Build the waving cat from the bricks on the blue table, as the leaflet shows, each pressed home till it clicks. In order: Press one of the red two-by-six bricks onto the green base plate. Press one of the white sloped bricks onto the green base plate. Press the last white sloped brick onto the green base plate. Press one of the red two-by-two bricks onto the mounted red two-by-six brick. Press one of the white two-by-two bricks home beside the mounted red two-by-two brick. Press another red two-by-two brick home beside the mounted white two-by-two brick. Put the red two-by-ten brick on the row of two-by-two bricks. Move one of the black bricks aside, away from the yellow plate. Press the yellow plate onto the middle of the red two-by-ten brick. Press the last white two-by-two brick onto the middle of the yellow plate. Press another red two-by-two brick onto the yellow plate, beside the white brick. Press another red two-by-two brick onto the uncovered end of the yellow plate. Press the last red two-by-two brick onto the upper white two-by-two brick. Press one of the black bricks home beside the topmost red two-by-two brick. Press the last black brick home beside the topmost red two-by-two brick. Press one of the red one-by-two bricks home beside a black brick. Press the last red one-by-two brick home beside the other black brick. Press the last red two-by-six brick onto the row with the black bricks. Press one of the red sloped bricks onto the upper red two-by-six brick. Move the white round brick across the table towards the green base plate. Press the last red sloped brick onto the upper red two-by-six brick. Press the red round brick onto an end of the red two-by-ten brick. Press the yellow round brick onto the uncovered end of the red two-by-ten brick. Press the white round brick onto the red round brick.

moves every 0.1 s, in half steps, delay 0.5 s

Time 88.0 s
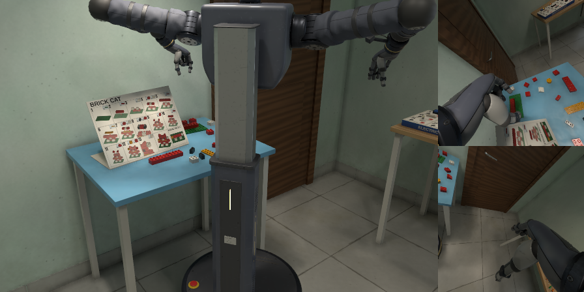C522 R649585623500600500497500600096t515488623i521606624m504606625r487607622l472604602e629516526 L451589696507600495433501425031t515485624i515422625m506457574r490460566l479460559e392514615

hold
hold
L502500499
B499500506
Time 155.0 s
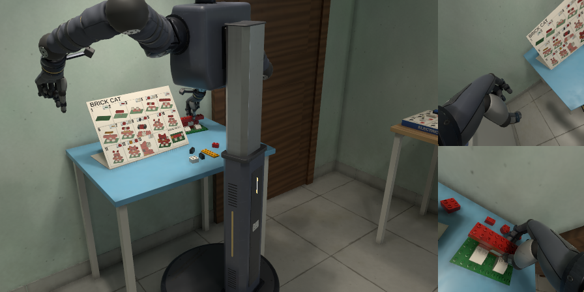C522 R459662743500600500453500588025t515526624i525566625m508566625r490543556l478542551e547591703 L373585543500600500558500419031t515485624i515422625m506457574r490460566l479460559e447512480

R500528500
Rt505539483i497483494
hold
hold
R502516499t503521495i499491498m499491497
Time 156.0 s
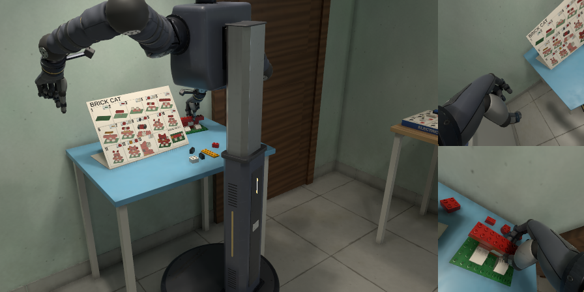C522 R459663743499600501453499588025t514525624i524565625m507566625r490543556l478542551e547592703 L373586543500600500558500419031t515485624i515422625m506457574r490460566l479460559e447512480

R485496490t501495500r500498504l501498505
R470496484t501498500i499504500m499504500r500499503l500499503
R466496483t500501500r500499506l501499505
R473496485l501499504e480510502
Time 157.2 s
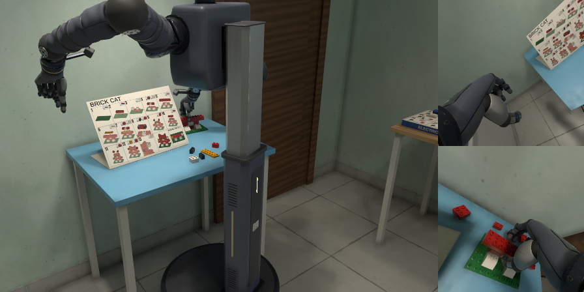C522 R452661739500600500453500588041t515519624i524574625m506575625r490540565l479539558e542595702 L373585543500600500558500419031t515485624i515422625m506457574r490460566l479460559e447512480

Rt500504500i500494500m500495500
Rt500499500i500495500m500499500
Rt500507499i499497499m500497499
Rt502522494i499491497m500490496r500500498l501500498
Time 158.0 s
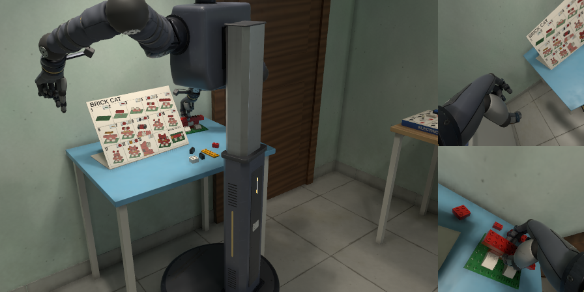C522 R452661739500600500453500588030t515523625i524567626m506568626r490540566l478539559e542595702 L373585543500600500558500419031t515485624i515422625m506457574r490460566l479460559e447512480

R500514500t504536485
R500520500r500500497l500500498
R502528499l500500498
R502534499
R502536499r500501497l500501498
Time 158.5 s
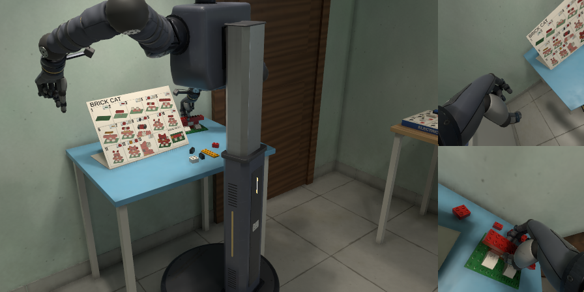C522 R452662739500600500453500588025t515527624i524566625m506567625r490540563l479539557e542595702 L373585543500600500558500419031t515485624i515422625m506457574r490460566l479460559e447512480

R504536499497500497500
R504534499
hold
Ri498482494r500501499l500501499
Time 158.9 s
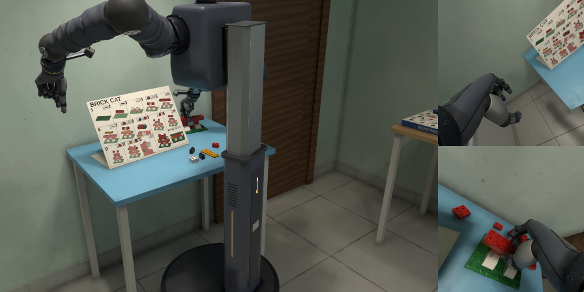C522 R452662739499600501453499588025t515526624i523566625m506566625r490540560l479539554e542596702 L373585543500600500558500419031t515485624i515422625m506457574r490460566l479460559e447512480

hold
hold
R504518499r499502499l500501500
R505504496
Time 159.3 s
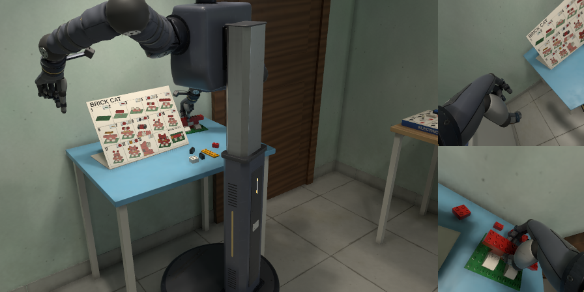C522 R452663739499600501453499588025t515525624i523565625m506565624r490541557l479540552e541596701 L373586542500600500558500419031t515485624i515422625m506457574r490460566l479460559e447512480

R516502491
R531500485
R549500476
R558500471500502500500
R565500471
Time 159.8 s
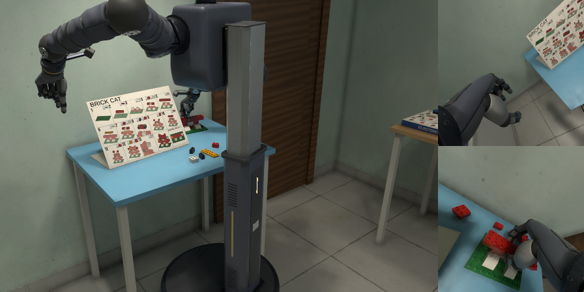C522 R452663739500600501453499588025t515525624i523565625m506566624r490543556l478542551e541596702 L373586543500600500559500419031t515485624i515422625m506457574r490460566l479460559e447512480

R565500471e556464492
R559502473500502500500e548464494
R549502476
R538504481
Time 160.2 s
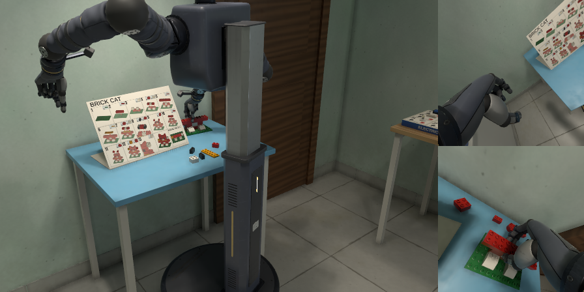C522 R459662735500600500453500588025t515525624i524565625m506566624r489543556l478542551e547594701 L373585543500600500559500419031t515485624i515422625m506457574r490460566l479460559e447513480

R525506487
R515506494
hold
hold
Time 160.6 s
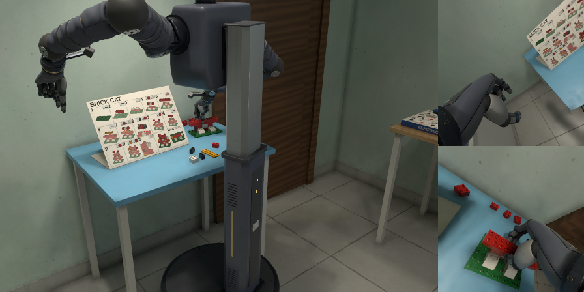C522 R473662729500600501454499589025t515525624i524565625m506566625r489543556l478542551e559587699 L373585543500600500558500419031t515485624i515422625m506457574r490460566l479460559e447512480

hold
R502504499t502520495i499491498m499491497
R502502499t500499500i500499500m500499500
Rt500498500i500501500m500501500
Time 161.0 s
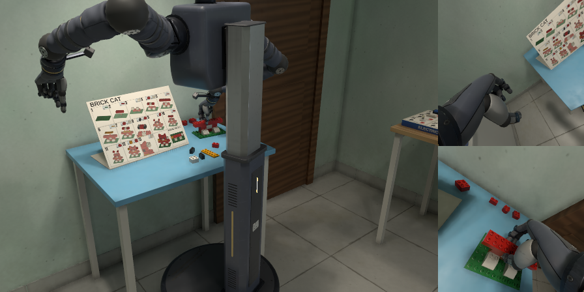C522 R477662727500600501454499589025t515525624i524565625m506566625r489543556l478542551e563583697 L373585543500600500558500419031t515485624i515422625m506457574r490460566l479460559e447512480

R500500500t500498500i500503500m500503500
R500500500t500498500i500504500m500504500
R500496500t500493500i500508500m500508500r500499502l500499501
R500482500t500491500i500510500m500510500r501496504l501498505
R500468500t500494500r500499505l500499503
R498476501r500499503l501498506
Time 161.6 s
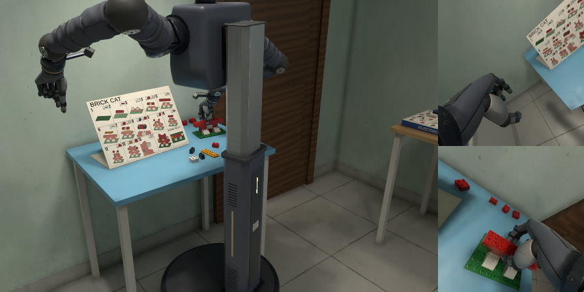C522 R477662727500600500454500589030t515522624i524566625m506567625r489543556l478542551e564583697 L373585543500600500558500419031t515485624i515422625m506457574r490460566l479460559e447512480

Rr500501504
Ri500501500
R500500500t500501500r500501503
Rr500500502l500500501
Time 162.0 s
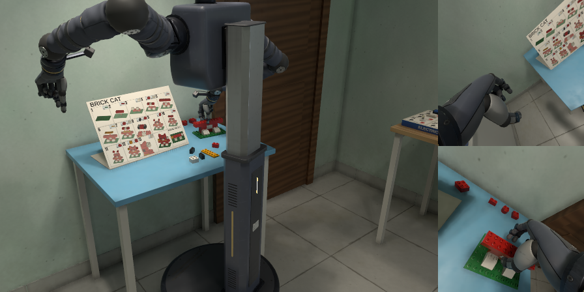C522 R477660727500600500454500589046t515515625i524576625m506576625r490541559l478540554e564582698 L373585543500600500558500419031t515485624i515422625m506457574r490460566l479460559e447512480

Rt500498501i499504501m500495499r500499501
Rt500489501i497513501m499483489
Rt500480500i495518500m499470471r500499501
Rt500477498i494522498m500471458
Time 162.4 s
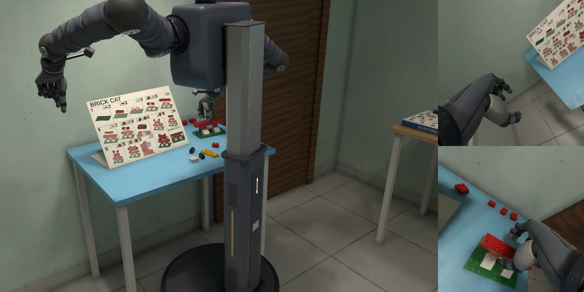C522 R477658727500600500454500589050t515514624i524579625m506579625r490541563l479539558e564581699 L373585543500600500558500419031t515485624i515422625m506457574r490460566l479460559e447512480

Ri494515497m501485465r500500501l501500501
Rm501495479r500500501
Rm500499491
Rm500499496
hold
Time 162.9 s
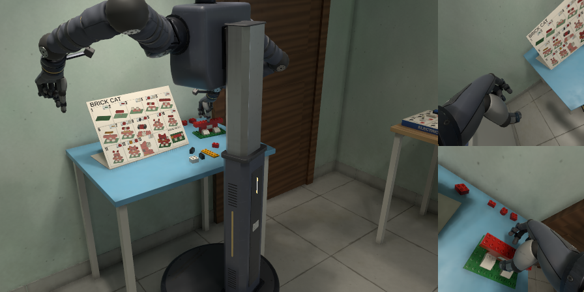C522 R477658727500600500454500589056t515504626i521591627m505560612r490541565l478539559e565580699 L373585543500600500558500419031t515485624i515422625m506457574r490460566l479460559e447512480

hold
hold
hold
hold
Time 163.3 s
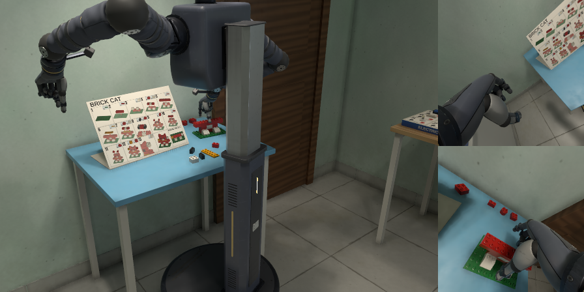C522 R477658727500600500454500589071t515489623i515606624m506544576r490540566l479539560e565580699 L373585543500600500558500419031t515485624i515422625m506457574r490460566l479460559e447512480

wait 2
R499486475t501507501i500492502
R495476447t501515501i500482502
R494484421t500515501
R493498402t500512500i500488500e503536460
R491506395500498500500t500512500i500489500e498542451
R493512394t500506500i500496500e497544440
R495516395t501517499i501484499m500500498r500500498l500501498
